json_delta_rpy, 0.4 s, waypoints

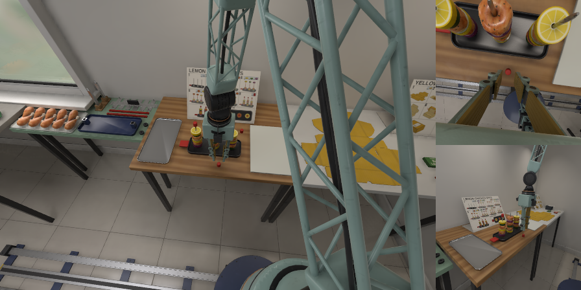R 548 265 87, 0 0 -100, 0 -100 0, 34. Camera 56 218 786, 62 7 -78, 11 -99 0

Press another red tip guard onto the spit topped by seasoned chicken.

{"arm": {"position": {"x": 0.5, "y": 0.2, "z": -3.6}, "rotation": {"roll": 0.0, "pitch": -0.2, "yaw": 0.0}}}
